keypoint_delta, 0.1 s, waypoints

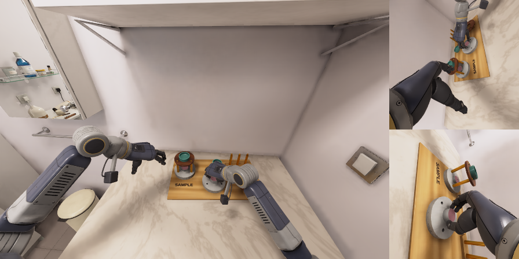R 101 557 430, 13 91 39, -83 -11 55, 31, tips 16 24 124, 24 71 125, 6 69 125, -10 41 61, -21 40 55. L -183 404 366, -10 96 27, -90 3 -44, 96, tips 15 12 123, 23 -106 124, 6 -106 125, -10 -40 66, -21 -39 60. Base. Camera 610, 0 53 85, 100 0 0

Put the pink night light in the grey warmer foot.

R499505501489499506513503489t501505499i500497500m500499500r500500500l500500500 L500500500501500499500499501t500500500i500500500m500500500r500500501l501501501 B500500500
